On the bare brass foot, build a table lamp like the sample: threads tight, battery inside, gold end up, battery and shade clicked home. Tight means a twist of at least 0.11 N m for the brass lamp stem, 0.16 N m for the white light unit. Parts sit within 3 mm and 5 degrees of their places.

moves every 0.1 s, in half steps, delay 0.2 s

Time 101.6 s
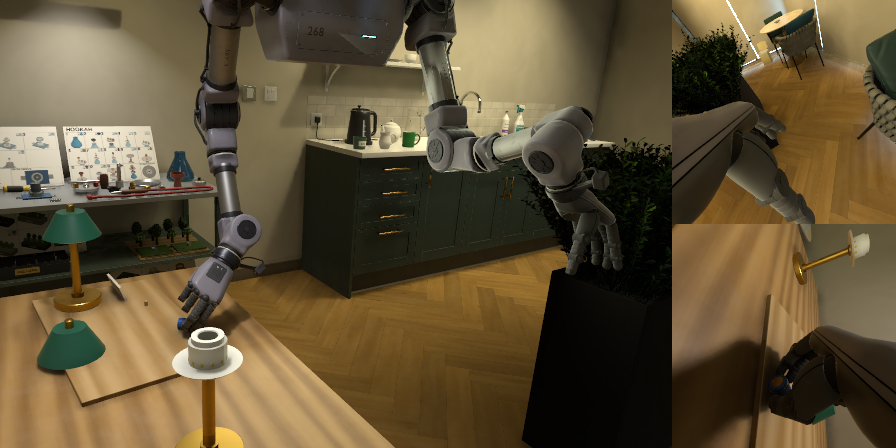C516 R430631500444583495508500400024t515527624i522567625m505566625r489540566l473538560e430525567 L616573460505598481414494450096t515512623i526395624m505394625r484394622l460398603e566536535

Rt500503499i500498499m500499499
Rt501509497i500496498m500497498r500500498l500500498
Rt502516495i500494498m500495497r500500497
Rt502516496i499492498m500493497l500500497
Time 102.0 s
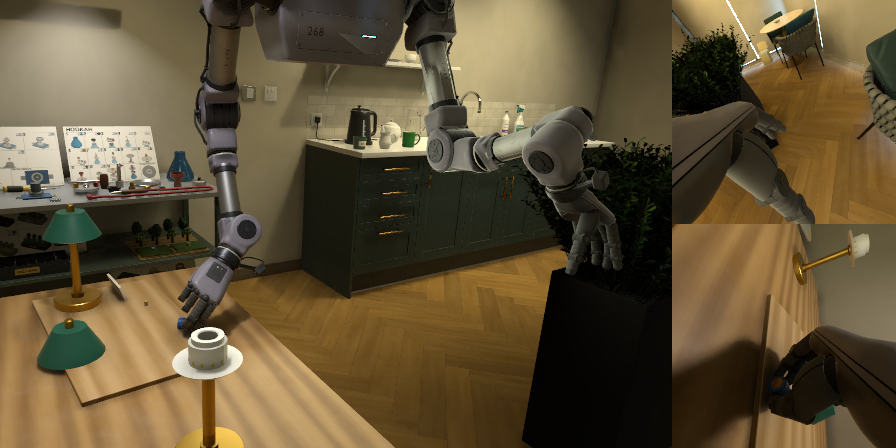C516 R430631500444583495508500400022t515528624i522566625m505564625r489540566l473538559e430525567 L616573460505598481414494450096t515512623i526395624m505394625r484394622l460398603e566536535

Rr500500497
Rr500500497l500500498
R500500502t501514496l500500498
R498490502r500500497l500500498
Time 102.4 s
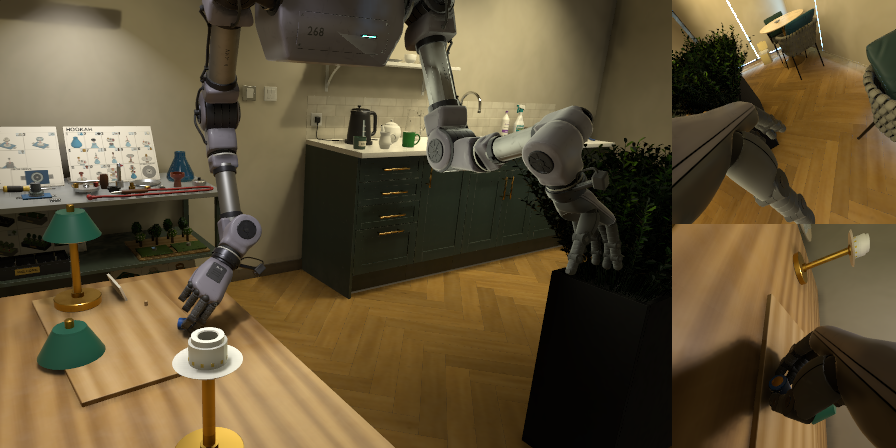C516 R430631500444583495508500400020t515529624i522565625m505564625r489540562l473538556e430525567 L616573460505598481414494450096t515512623i526395624m505394625r484394622l460398603e566536535

R498478502t501511497i499493498m500494498l500500498
R500470500t501509498i500495499m500495499r500501497l500501498
R502466500l500501498
R500462500m500495498r500501498l500501498
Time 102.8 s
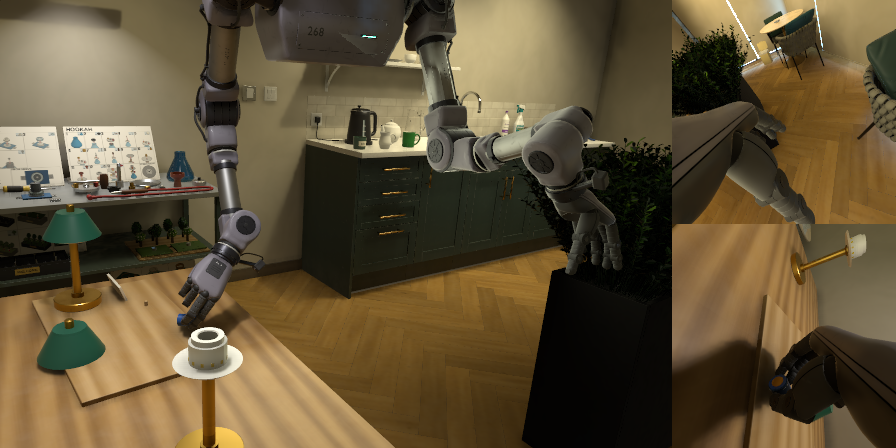C516 R430628500444583495508500400020t515529624i522565625m505564625r489540559l473538554e430524569 L616573460505598481414494450096t515512623i526395624m505394625r484394622l460398603e566536535

R500458500r500501499
R500466500
R500478500m500496498r500502499l500501499
R500490498
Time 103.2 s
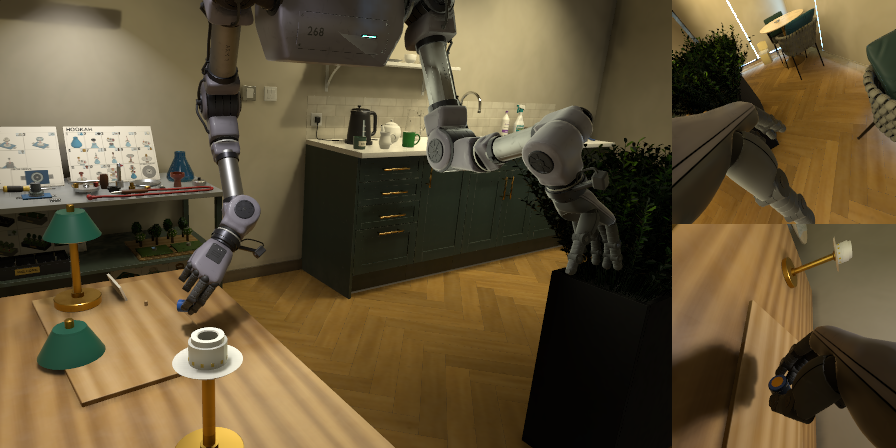C516 R430619500445583496508500400021t515529624i522565625m505564625r488542556l473539552e430519574 L616573460505598481414494450096t515512623i526395624m505394625r484394622l460398603e566536535

hold
R500500500
hold
R502496498498502498500
R506482482489506494500
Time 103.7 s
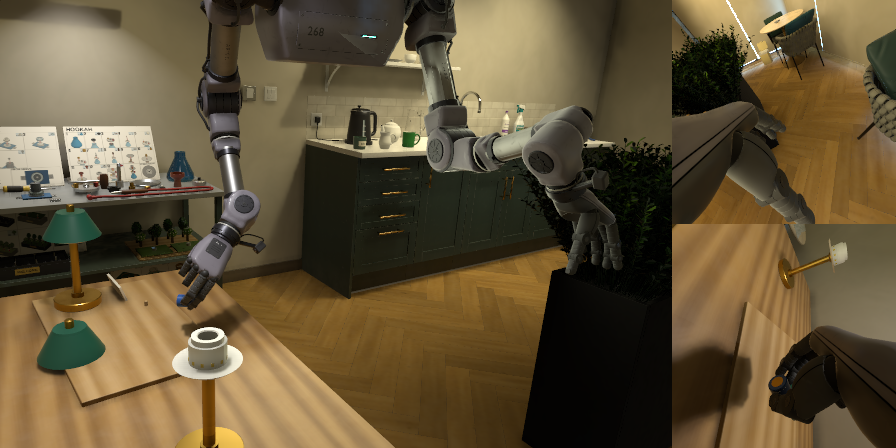C516 R430617500444583495508500400021t515529624i522565625m505564625r488543556l472540551e430518576 L616573460505598481414495450096t515512623i526395624m505394625r484394622l460398603e566536535

R510468463479512486500
R516454443471518480500
R521446428465522473500
R524444423463524469500
